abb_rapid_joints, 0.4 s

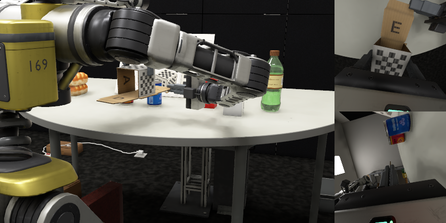R joints 67 38 -90 71 3 52 -26, 530 -42 104, 10 100 0, 1 0 -100, 2. L joints 114 15 -102 97 -68 82 -108, 400 4 176, 0 0 -100, -10 -99 0, 86. Torso joints 286. Base. Camera -557 -648 338, 84 48 -25, 50 -87 1
T_ROB_R: MoveAbsJ [67.2,37.9,-90.4,70.9,3.2,52.0,-25.6], vmax, fine, tool0;
T_ROB_R: g_MoveTo 1.7;
T_ROB_L: MoveAbsJ [114.1,15.0,-102.3,96.5,-67.6,82.1,-108.3], vmax, fine, tool0;
T_ROB_L: g_MoveTo 85.7;
Set_torso [286.4];
Set_base [0.0,0.0,0.0];

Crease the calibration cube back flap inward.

T_ROB_R: MoveAbsJ [62.3,38.9,-80.8,73.7,-6.1,50.8,-55.6], vmax, fine, tool0;
T_ROB_R: g_MoveTo 0.4;
T_ROB_L: MoveAbsJ [114.1,15.0,-102.3,96.5,-67.5,82.1,-108.3], vmax, fine, tool0;
T_ROB_L: g_MoveTo 60.4;
Set_base [-0.1,0.0,0.0];
